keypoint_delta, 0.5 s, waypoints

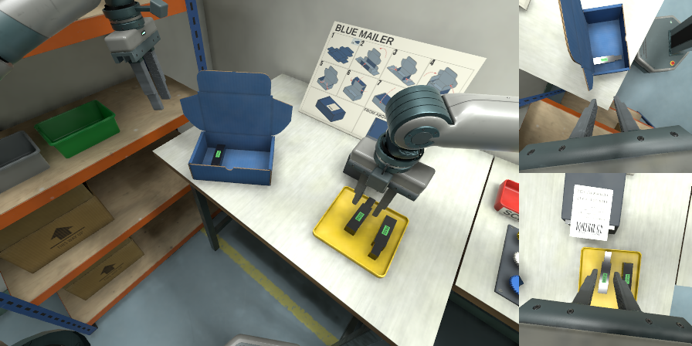R 246 463 315, 9 99 11, 74 0 -67, 38. L -250 338 549, 10 99 -3, -11 -2 -99, 40. Base. Head 9 48. Camera 526, 0 75 66, 100 0 0

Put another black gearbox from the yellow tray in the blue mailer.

R501542499499500500499500500 L500500499499499501499499501 B500500500 E500501
